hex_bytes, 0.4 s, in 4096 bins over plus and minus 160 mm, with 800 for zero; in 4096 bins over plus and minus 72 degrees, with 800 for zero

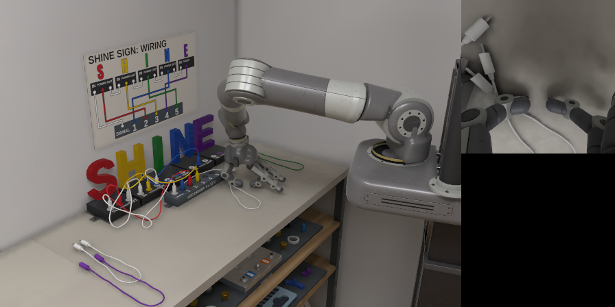R 52 797 1568, 16 98 14, 95 -11 -29, 22, tips 0 -24 158, 30 123 159, 0 22 160, -30 125 157. Base. Camera 804, 0 40 92, 100 1 0

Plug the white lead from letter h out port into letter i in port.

505914794800800800DA4800800800800800800800800800800800800800800800
